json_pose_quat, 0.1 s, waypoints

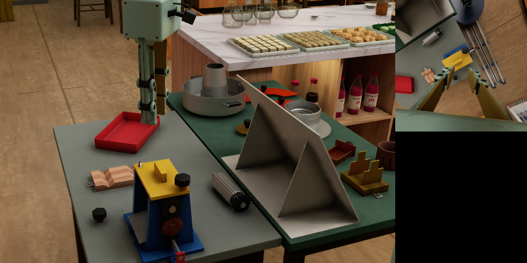R 561 -385 347, 2 -1 -100, 60 80 0, 45. Base. Camera 811 558 756, -31 -85 -43, -94 34 1
{"arm": {"position": [0.561, -0.385, 0.347], "rotation": [0.010, 0.313, 0.950, -0.002], "gripper": 0.045}, "base": [0.000, 0.000, 0.000]}

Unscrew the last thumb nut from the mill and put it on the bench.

{"arm": {"position": [0.520, -0.344, 0.303], "rotation": [0.001, 0.423, 0.906, 0.002]}}
